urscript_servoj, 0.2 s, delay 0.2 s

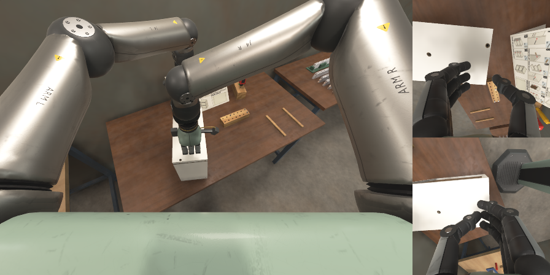R joints 110 0 -112 108 -63 11 11, 407 55 337, 1 1 -100, -99 -10 -1, 0, tips 0 -8 144, 23 2 146, 0 6 147, -23 2 146. L joints 100 4 -118 54 -73 23 -32, 664 83 334, 1 1 -100, 99 11 1, 41, tips 0 30 145, 23 -28 146, 0 -28 146, -23 -28 146. Torso joints 922. Base. Head 0 57. Camera 127 -3 855, 54 0 -84, 0 -100 0
servoj([1.9124, 0.0074, -1.9476, 1.8862, -1.1050, 0.1957, 0.1927]) # right
rq_move(255) # right
set_thumb([0.000, -0.008, 0.144]) # right
set_index([0.023, 0.002, 0.146]) # right
set_middle([0.000, 0.006, 0.147]) # right
set_ring([-0.023, 0.002, 0.146]) # right
servoj([1.7461, 0.0736, -2.0618, 0.9507, -1.2733, 0.3985, -0.5651]) # left
rq_move(173) # left
set_thumb([0.000, 0.030, 0.145]) # left
set_index([0.023, -0.028, 0.146]) # left
set_middle([0.000, -0.028, 0.146]) # left
set_ring([-0.023, -0.028, 0.146]) # left
set_torso([0.922])
set_base([0.000, 0.000, 0.0000])
set_head([0.0007, 1.0004])

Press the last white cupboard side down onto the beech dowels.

servoj([1.9123, 0.0087, -1.9477, 1.8865, -1.1047, 0.1957, 0.1917]) # right
set_thumb([0.000, -0.005, 0.143]) # right
set_index([0.023, 0.002, 0.145]) # right
set_middle([0.000, 0.003, 0.146]) # right
set_ring([-0.023, 0.001, 0.146]) # right
servoj([1.7441, 0.0741, -2.0601, 0.9524, -1.2723, 0.3952, -0.5607]) # left
set_middle([0.000, -0.029, 0.146]) # left
set_base([0.000, 0.000, 0.0001])
